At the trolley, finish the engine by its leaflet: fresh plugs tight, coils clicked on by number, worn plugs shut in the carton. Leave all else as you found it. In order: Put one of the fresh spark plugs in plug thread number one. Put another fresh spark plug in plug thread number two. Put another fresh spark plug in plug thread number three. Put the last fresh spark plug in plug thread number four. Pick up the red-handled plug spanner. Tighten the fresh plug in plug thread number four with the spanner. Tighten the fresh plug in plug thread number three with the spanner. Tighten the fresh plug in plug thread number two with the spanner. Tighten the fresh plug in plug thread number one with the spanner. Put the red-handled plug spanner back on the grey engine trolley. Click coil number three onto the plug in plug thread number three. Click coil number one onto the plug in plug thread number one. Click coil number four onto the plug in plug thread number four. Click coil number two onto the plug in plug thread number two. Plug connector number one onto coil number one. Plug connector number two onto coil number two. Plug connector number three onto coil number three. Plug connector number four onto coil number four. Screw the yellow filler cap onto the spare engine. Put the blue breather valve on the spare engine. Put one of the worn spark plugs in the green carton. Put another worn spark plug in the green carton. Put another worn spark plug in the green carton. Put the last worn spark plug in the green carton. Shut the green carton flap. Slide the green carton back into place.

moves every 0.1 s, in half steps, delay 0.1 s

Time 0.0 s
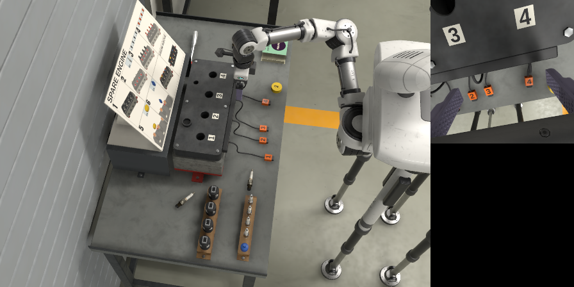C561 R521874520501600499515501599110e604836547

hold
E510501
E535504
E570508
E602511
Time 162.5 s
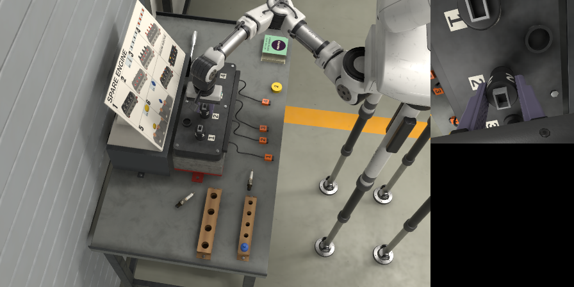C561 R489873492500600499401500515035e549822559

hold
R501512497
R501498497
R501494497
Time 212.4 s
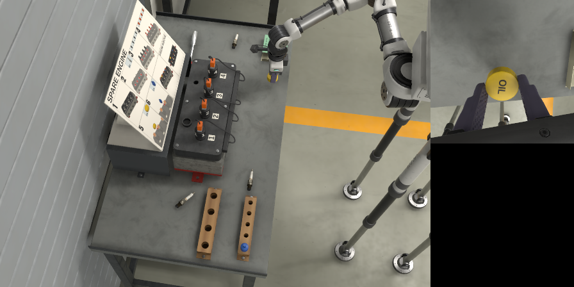C561 R552906554500600500504500600041e635814575

B538514468
B523509480
hold
hold
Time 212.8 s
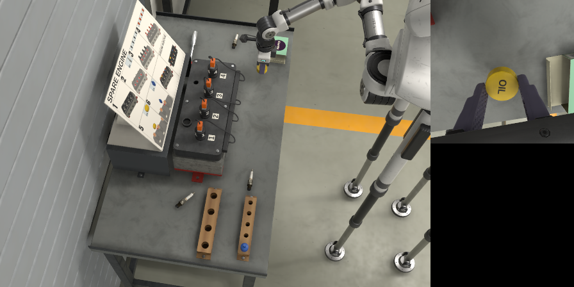C561 R544907564501600499512500599041e627814578

hold
hold
hold
hold
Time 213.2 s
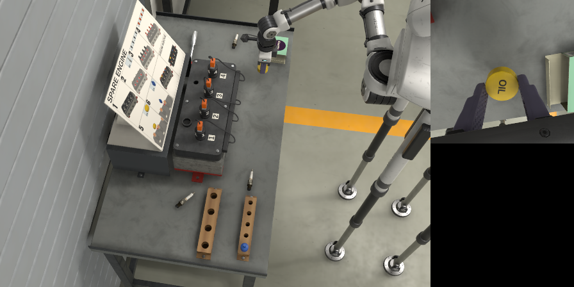C561 R544906564500600500512500599041e627814578

hold
R500468500
R500434500
R500406500
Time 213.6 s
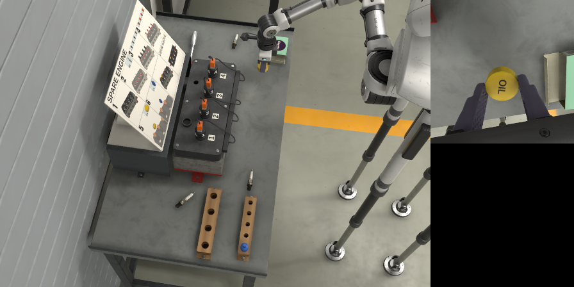C561 R544902564500600500512500599041e628813578

R500396500e523474492
R500390500e521480493
R500388500e517494498
R500388500e512486496
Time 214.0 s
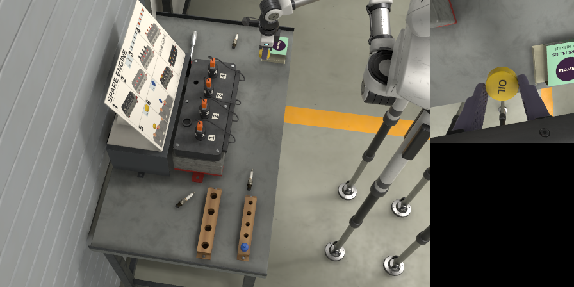C561 R544881564500600500512500599041e632807576

R499390498e505490497
R500388500e498490496
R497390499e493478492
R487394489500496500500e479462486
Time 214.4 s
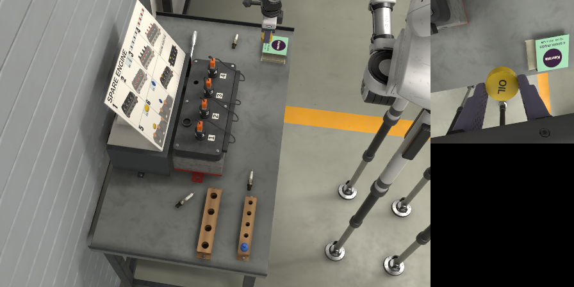C561 R544857564500600500512500599041e634805576

R472402474500492500500e464456483
R450428454500486500500e440466485
R431458440499480498500e420476486
R421488429500478500500e407490487
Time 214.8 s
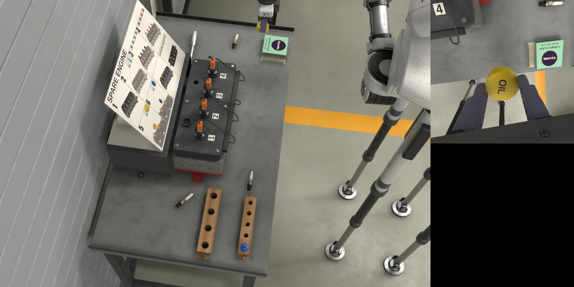C561 R537840557500600500504500600041e627797573

R417508427500476500500e406500485
R419516426500476500500e406506482
R416516425501476502500e405506476
R418516424501476502500e407508471
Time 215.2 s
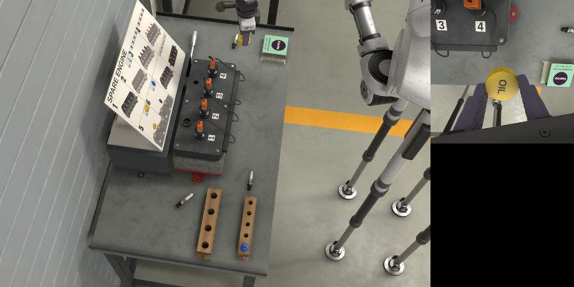C561 R520841542501600500487501599041e607796569

R418516424499476503500e409510465
R419516426498476501500e408512461
R419516426500476500500e409514454
R417516427501476502500e411516448
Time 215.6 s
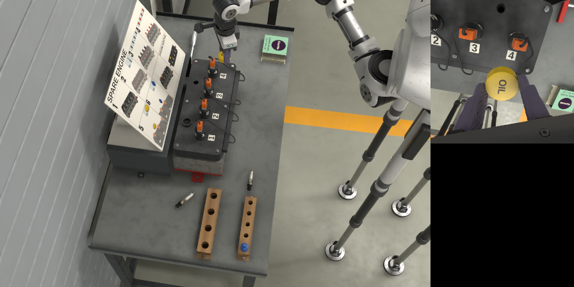C561 R503844527501600499470501596041e588798562

R417516427501476502500e414516442
R419514426501476502500e416514434
R419514426501476502500e420518427
R416514425499476503500e423520421
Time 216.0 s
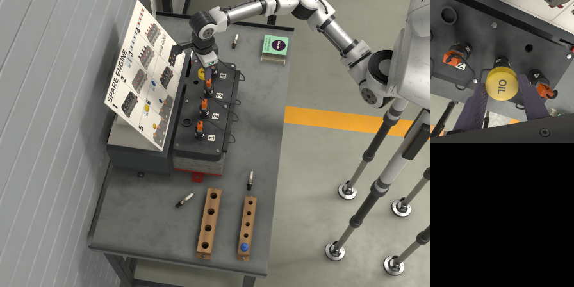C561 R486847511501600500454500589041e569801550

R416516425499478503500
R417516427501478502500
R423518428501476502500
R450534429500478500500
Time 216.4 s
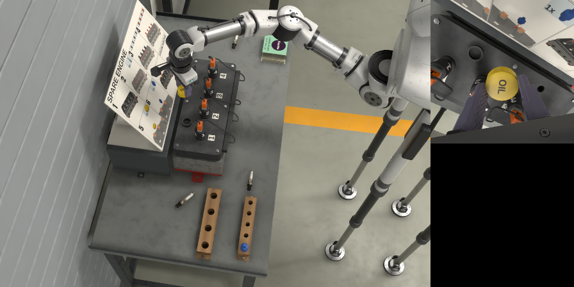C561 R469851496501600500440501580041e554806532

R484554436501482502500e477524467
R526566459501490502500e507516526
R555568479
R547568495
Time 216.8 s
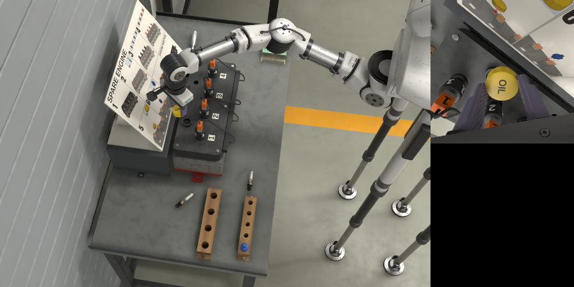C561 R469862484500600501432499573041e548811523

R523562497
R506540499
hold
R501500502
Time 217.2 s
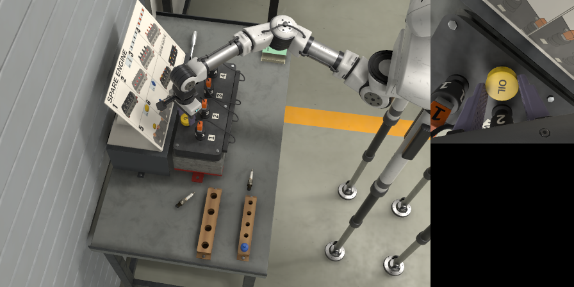C561 R474872483501600500432500573041e550816531

hold
hold
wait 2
R502500499
R502500499
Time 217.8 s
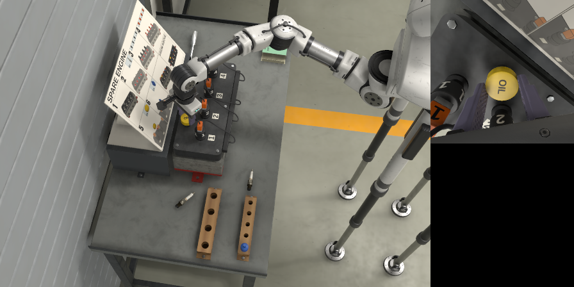C561 R474872484501600500432500573041e550816531

hold
hold
R499504498
R496510497
R497514499
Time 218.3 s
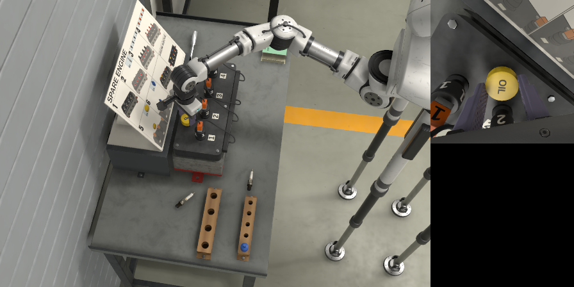C561 R474873483501600500432500573041e550816531

R500514500
hold
hold
hold
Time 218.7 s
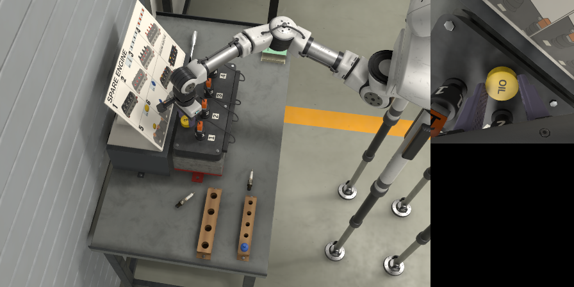C561 R474875483500600500432500573041e550818531

R502500499500540500500e502490499
R502502499500580500500
R502502499500602500500e501490497
R502502499500604500500e500488496
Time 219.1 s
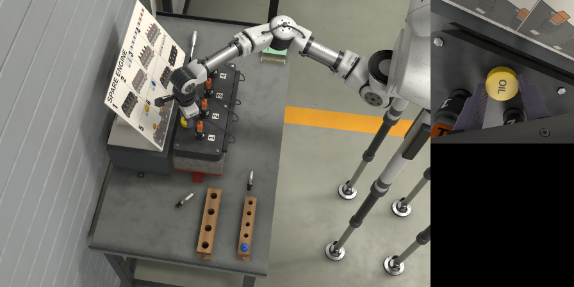C561 R474875483500600500462500592041e550816531

R500502500500606500500
R500502500500606500500e503486496
R500502500498606501500
R500502500498604501500
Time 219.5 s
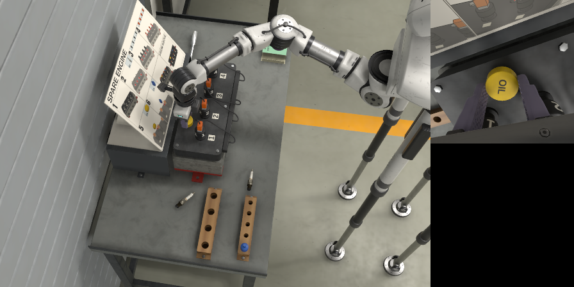C561 R474875483501600500544499590041e550813530

R500502500498604501500e502490499
R500502500498596501500
R500502500498562501500
hold
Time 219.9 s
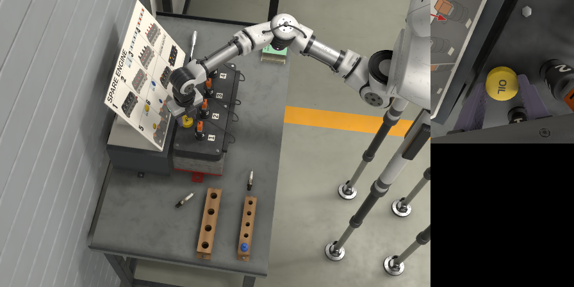C561 R474875483501600500587499550041e550812529

R500500500498504501500
hold
R501500502500500500513
hold
hold
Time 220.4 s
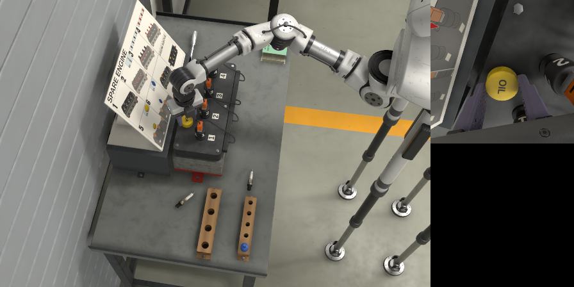C561 R474875483502600500589498545041e550812529

hold
hold
R500500500
hold
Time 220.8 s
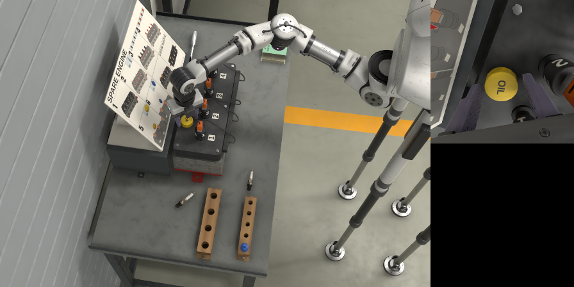C561 R474875483502600500589499545054e550812529

hold
R500500500496458493500e496506493
R500500500493416488500
R499502498490396485500
R499504498490394485500e482524471
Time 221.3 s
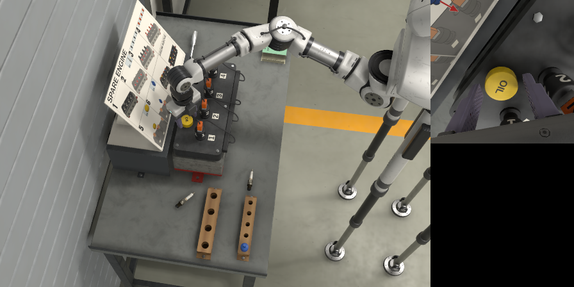C561 R474875483507600498566497575054e549814528

R500502500488394491500
R500498500487394498500
R501500502487396500500e500508500
R501500502486396503500
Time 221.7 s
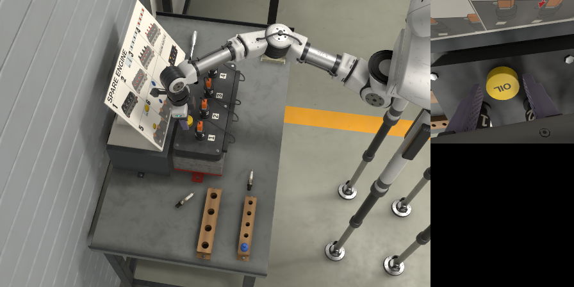C561 R474875483514599497497503600054e547818524

R500500500486394503500
R500500500486394503500e498510501
R500500500488396502500
R500500500488396502500
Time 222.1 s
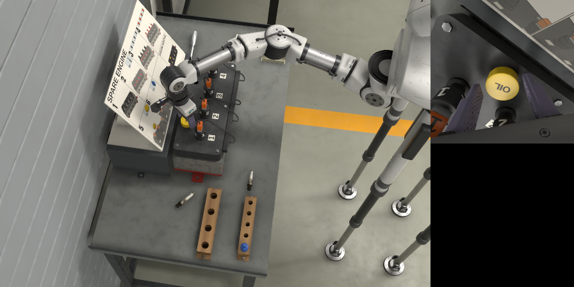C561 R474875483514599497430512570054e546820525

R500500500485396501500e500506500
R500500500485394501500
R500500500486394503500
R499502498486396503500e500506500
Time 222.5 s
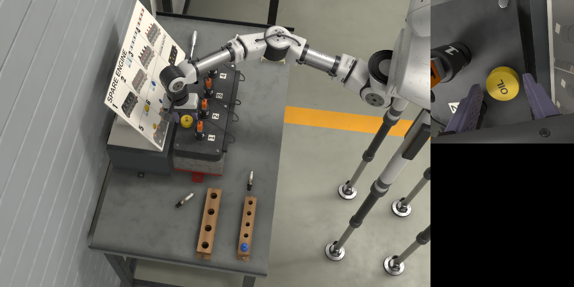C561 R474875483515599497401515502054e546822525

R500502500486396503500
R500498500486394503500
R500500500486394503500e500504500
R500500500486396503500
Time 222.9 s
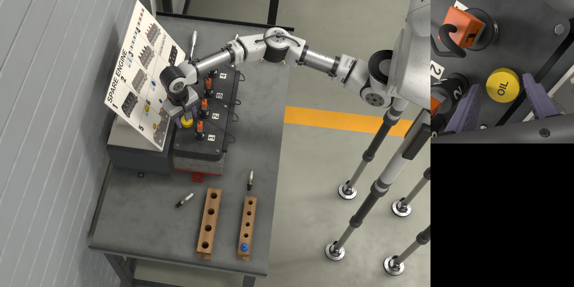C561 R474875483515599497433508426054e546824525

R500500500488396502500
R500500500488396502500e499504498
R500500500486394503500
R500500500486402503500
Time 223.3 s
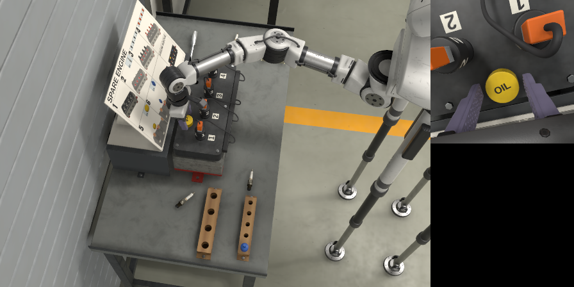C561 R474875483515599498491499400054e546825524

R500500500491436500500
hold
hold
hold
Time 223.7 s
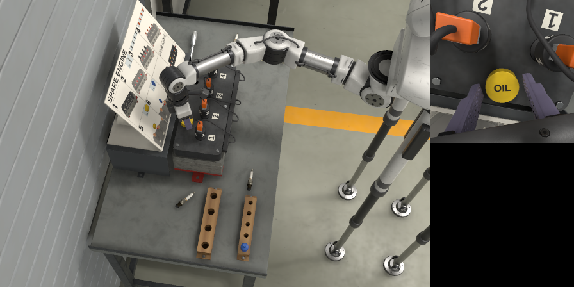C561 R474875483515599498529494404054e546826524

R500500500500500500497
hold
hold
R500500500500500500497
hold
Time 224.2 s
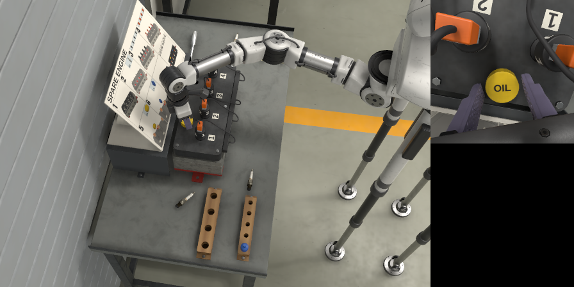C561 R474875483515599498529494404047e546826524

R500500500500500500497
hold
R500500500500500500497
hold
